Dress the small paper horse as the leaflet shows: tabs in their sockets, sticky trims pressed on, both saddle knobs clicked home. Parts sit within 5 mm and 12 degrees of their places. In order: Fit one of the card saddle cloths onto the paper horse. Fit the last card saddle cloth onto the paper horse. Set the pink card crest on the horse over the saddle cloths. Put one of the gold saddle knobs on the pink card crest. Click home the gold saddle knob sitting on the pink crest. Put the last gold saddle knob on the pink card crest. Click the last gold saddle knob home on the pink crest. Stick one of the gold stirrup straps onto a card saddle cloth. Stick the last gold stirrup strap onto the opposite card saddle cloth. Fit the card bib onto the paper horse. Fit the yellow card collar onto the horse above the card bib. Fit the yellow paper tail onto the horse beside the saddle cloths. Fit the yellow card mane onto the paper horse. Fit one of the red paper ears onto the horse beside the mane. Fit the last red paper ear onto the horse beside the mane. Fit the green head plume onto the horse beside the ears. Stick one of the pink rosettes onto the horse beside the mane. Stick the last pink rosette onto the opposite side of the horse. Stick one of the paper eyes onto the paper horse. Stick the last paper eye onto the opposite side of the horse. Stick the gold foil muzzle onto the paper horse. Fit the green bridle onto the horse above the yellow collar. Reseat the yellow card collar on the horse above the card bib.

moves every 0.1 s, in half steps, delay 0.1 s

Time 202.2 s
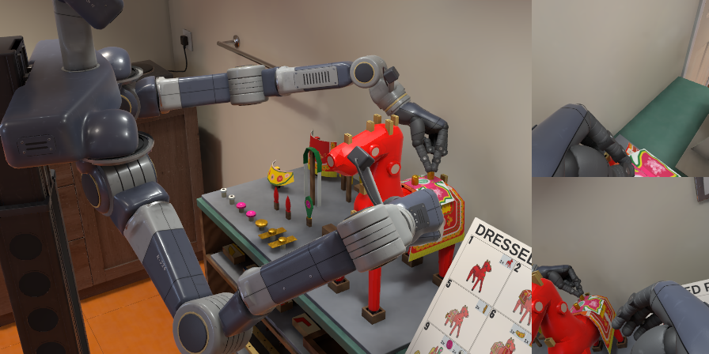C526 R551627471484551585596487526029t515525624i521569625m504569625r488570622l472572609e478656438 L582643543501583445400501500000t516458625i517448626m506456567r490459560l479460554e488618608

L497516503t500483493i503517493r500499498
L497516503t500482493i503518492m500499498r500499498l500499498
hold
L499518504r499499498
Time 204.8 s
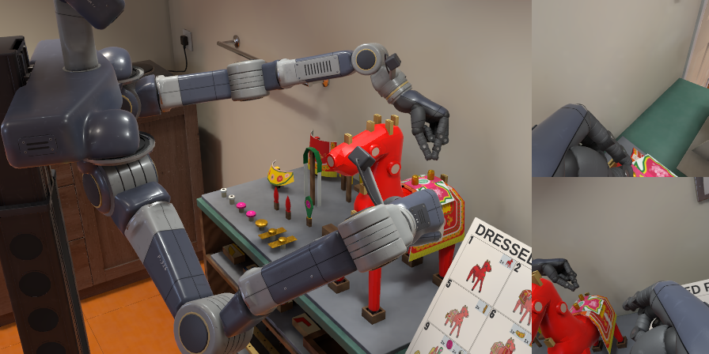C526 R551627471484551585596487526067t515490624i516602625m506544582r490539575l479538574e478656438 L583637545500584446400499500000t514459624i518448626m506456569r490458561l478460555e488614608

Rr499500497l500501497 Li501503499
Rm500501497l500501497 Lt500502500i499495501
Lt500517502i497477503m500500501r500501501
Lt498537502i497456501m500500504r500500502l501500501
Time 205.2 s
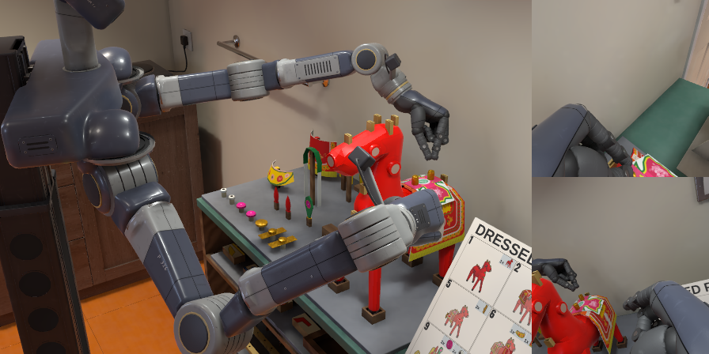C526 R551627471484551585596487526070t515488623i515603625m506544574r490540566l479539560e478656438 L583637545500584446400499500000t514460624i518449626m506456569r490458561l478460555e488614608

Lt501547499i499454498m500500505r500500502l501501502
Lt501537497i500463494r500500502l501501503
Lr500500502
Lt501509498r500500502l500500502
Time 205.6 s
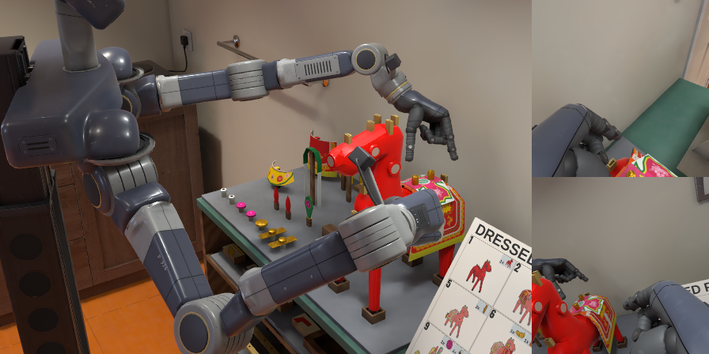C526 R551627471484551585596487526070t515488623i515603625m506544574r490540566l479539560e478656438 L583637545500584446400499500058t514504625i516405627m506456573r490459563l479461557e488614608

Li500494498r500500502
Ll500500501
Lr500501501
Lr500501501
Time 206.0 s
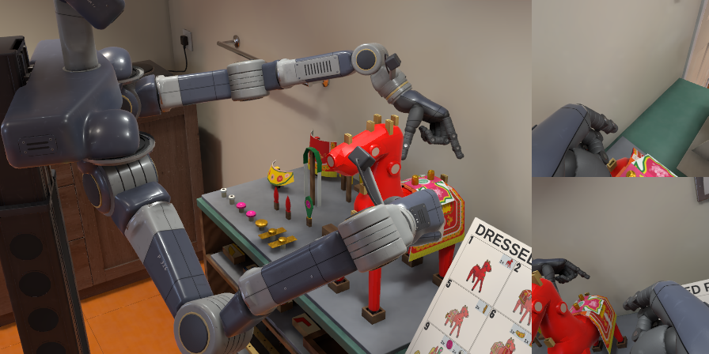C526 R551627471484551585596487526070t515488623i515603625m506544574r490540566l479539560e478656438 L583637545500584446400499500071t515513623i516396624m506456574r490459565l479461559e488614608

hold
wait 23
R493504509499498496500t500508501i500496500 L487504509505502497500t500491502i500504501
R487510515497494489500t501515501i500488501 L476508518509506496500t500484501i499512501
R480518526495492482500t500515499 L465514529514508494500t500485500i499512501
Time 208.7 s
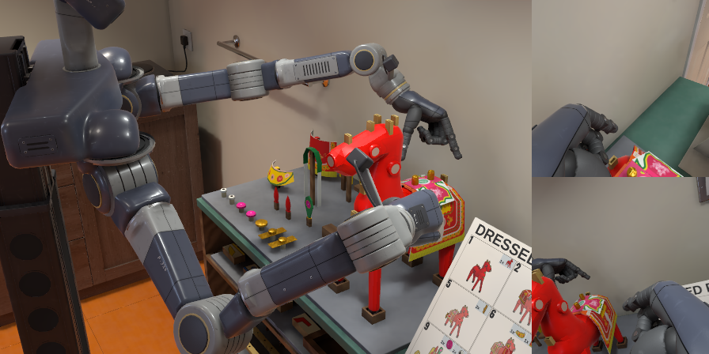C526 R550628472484552584595485527064t515492624i515599626m506544574r490540566l479539560e478657438 L581638546500585448400501501066t515508624i516400625m506456574r490460566l479461559e487615609

R476526533492488477500t500511495i500493499 L454518539519510491500t500489495
R472532540491486473500t500510488i500493490 L443524546526512491500t500491490i500508490e473502567
R469536543492484469500t501511484i500490485 L438526551528516489500t500489484i500510486e465496571
R468538545493484467500t501510487i501490483 L435528552530516488500t501489486i502511483
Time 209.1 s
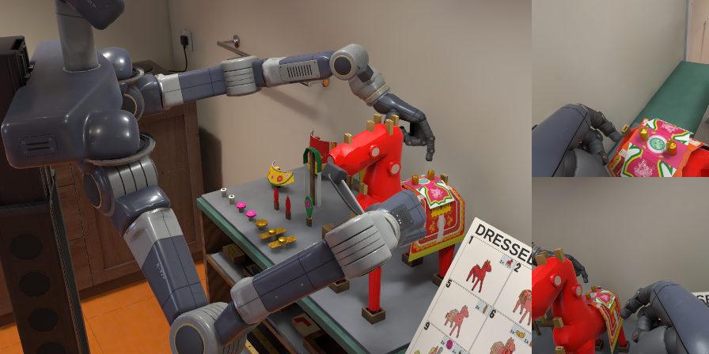C526 R546635479487559579588469537040t515510617i515585622m506544574r490540566l479539560e475664442 L571643556503593462401507510041t515491618i515415622m506456574r490460566l479461559e483616622

R468536545490484468500t501513493i501491490 L433528552530516488500t501488491i502510489
R467536545490484468500i502490496 L433528552530516490500t501489497i502510495
R466538546490484468500t500503499i500499500 L435530554530516490500t500497499i500501500
R466538546491484466500t501508497i501493497m500500498r500500498l500500498 L435532552530516490500t500497499i500500499m500500499r500500499l500500499e457494550
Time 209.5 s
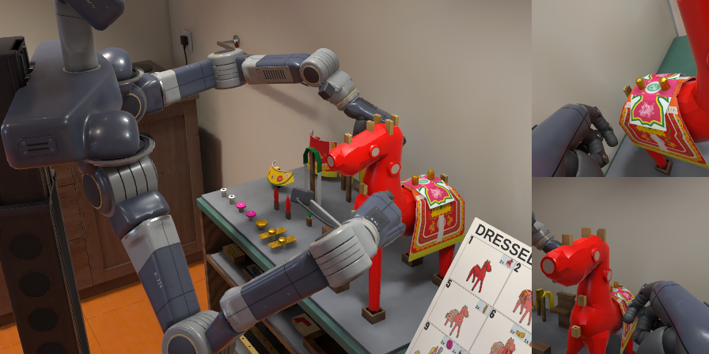C526 R540643488493566575575454548022t517522607i516574608m506544574r490540566l479539560e470674449 L559649566508598481403512522023t517479607i517426608m506456574r490460566l479461559e474616637

R466536546491484466500t500499500i500496500m500499500r500501500l501500500 L433530552530516490500t500502500i500503500m500500501r500499500l501500500e453490549
R466536546490484468500t500499500m500500501r500500501l501500500 L433530552530516490500t500499500r500500501e449494548
R468536547492484469500t500499501i500500501m500500501r500500501l500500501 L435532552530514490500t500497500i500505500r500500501l500500501e448494543
R468536547492484469500t500508498i501492497m500500498r500500499l500500499 L435532552530514488500t500498499i500502499m500500499r500501500e447496539
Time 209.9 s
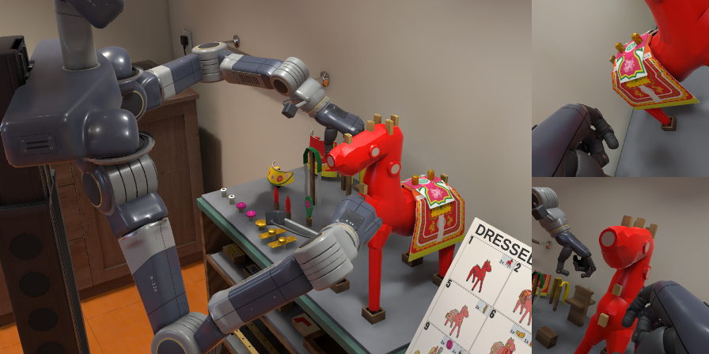C526 R533653499503573569552440561018t517524606i517569608m506543574r490540566l479539560e464681457 L544657580517598505408514538019t517477606i517430608m506456575r490460566l479461559e463614648

R468534547490484468500t500502500i500499500m500501500r500500499l499500500 L435530552530516488500t501494499i501505498m500500497r500500497l500499498e443498538
R468532547490484468500t501504499i501495499m500500499l500500499 L433530552530516490500t500502500i500501500m500501500r500500499l501500500e440498537
R469534549490484468500t500497501i499503501m500500501r500500501l500500501 L433534552530514490500t500498500i500504500m500500499r500500499l500500499e439498533
R471532550490484468500m500500501 L433534552530514490500t500501501i500498501m500500502r500500501l500500501e435498529
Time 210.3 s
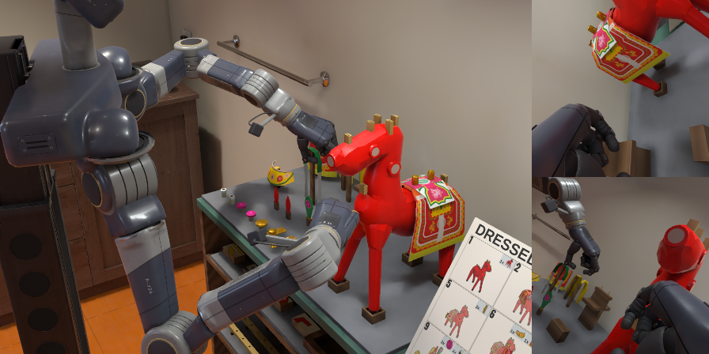C526 R526661509513575565529435570011t517528606i518565607m506544573r490540565l478539559e457687464 L530664593527593525415512551014t517474606i517433607m506457573r490460565l479461559e450614657

R473530551490484468500 L435532552530516490500t500498500i500502500m499500500e430502528
R475528553491484466500 L435532552530516488500t500501501i499498501m500500501r500500501e424508526
R474526555491484466500 L436534550530514488500t500501500e426512520
R475526557490484468500 L441530546526512491500i500498500
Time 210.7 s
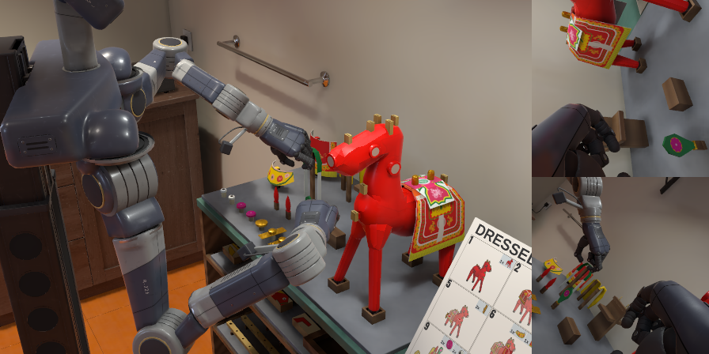C526 R521667521525575561503436577015t517526606i517568607m506544574r490540566l478539560e452691471 L516671605540582541422506563014t517474606i517433608m506457574r490460566l479461559e434614664

R477526558490484468500 L452524538521512491500i500499500
R480524557490484468500 L465518528516508494500
R478526556490484468500 L477512516511504497500
R480526557490484468500 L488506507
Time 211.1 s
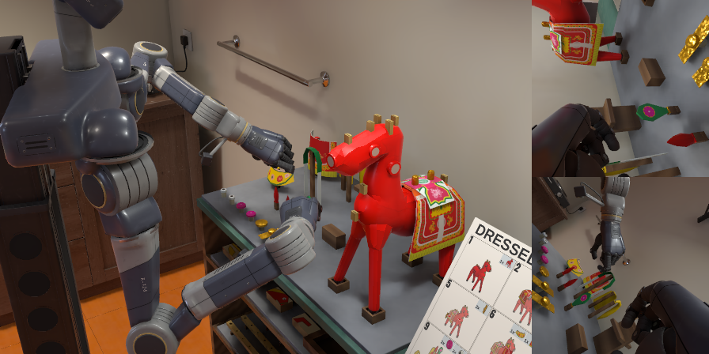C526 R517673534535572559479445581015t517526606i517568607m506544574r490540566l478539560e447692477 L507675613548573549428501569015t517474606i517432608m506456574r490460566l479461559e419618666

R480524557490484468500 L496500501
R478524556493484467500
R478524556493486467500
R478524556493486467500
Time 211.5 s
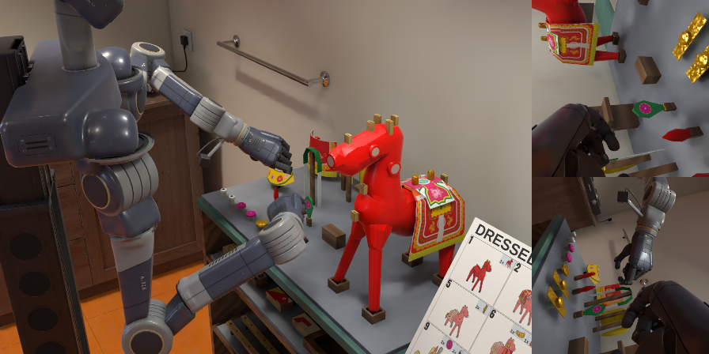C526 R513679547546566559457458580015t517526606i517568607m506544574r490540566l478539560e442693481 L507676614548572550428500569015t517474606i517432608m506456574r490460566l479461559e417618666

R478526556492484469500
R476528554492484469500
R477526552491484466500
R477526552493486467500
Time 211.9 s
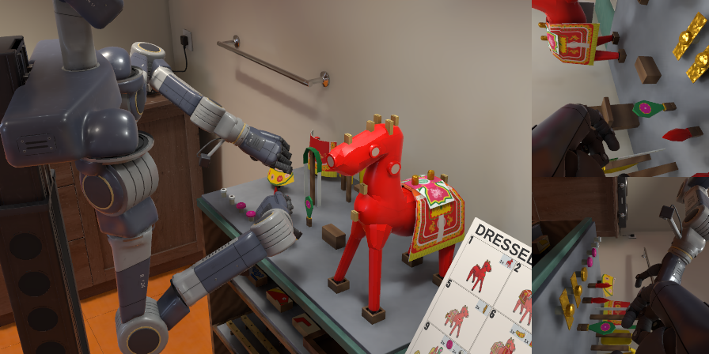C526 R509684560554558561439476576015t517526606i517568607m506544574r490540566l478539560e438694484 L507676614548572550428500569015t517474606i517432608m506456574r490460566l479461559e417618666

R477528552493486467500
R479532546494486471500
R485532539496488476500
R495532526498494485500
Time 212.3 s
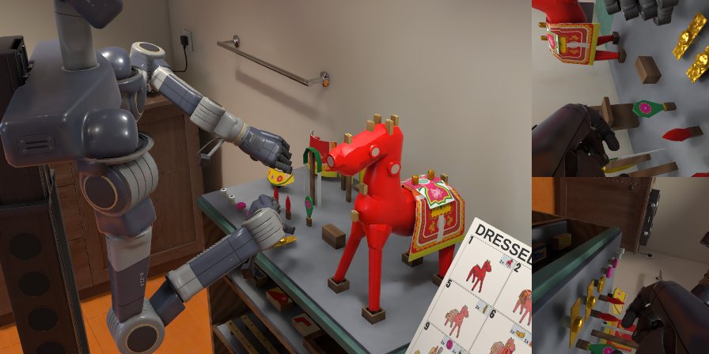C526 R505691571560548564428496570015t517526606i517568607m506544574r490540566l478539560e436694485 L507676614548572550428500569015t517474606i517432608m506456574r490460566l479461559e417618666

R501528513
R501516504
R500504500500500500500
hold
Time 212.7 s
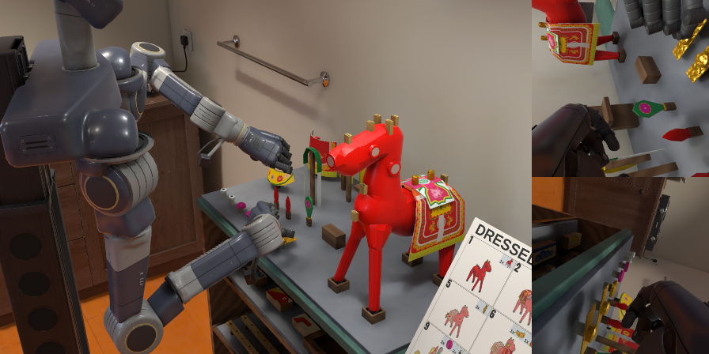C526 R505695574561545565427500568015t517526606i517568607m506544574r490540566l478539560e434694486 L507676614548572550428500569015t517474606i517432608m506456574r490460566l479461559e417618666

hold
hold
hold
R500498494 L501500496
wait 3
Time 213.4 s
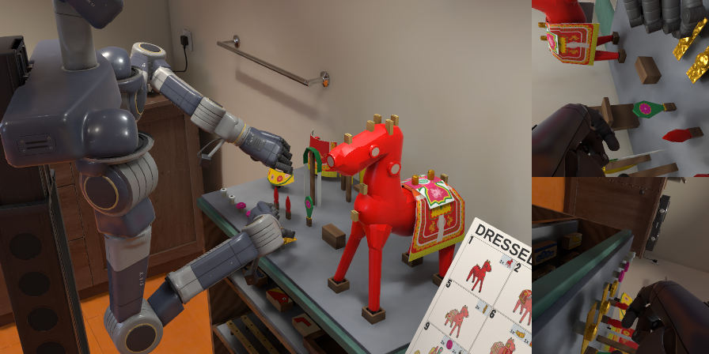C526 R505695574561546565427500568015t517526606i517568607m506544574r490540566l478539560e434694486 L507676614548572550428500569015t517474606i517432608m506456574r490460566l479461559e418618666

R501512502
R505524505500498500500
R505528505
R505528505
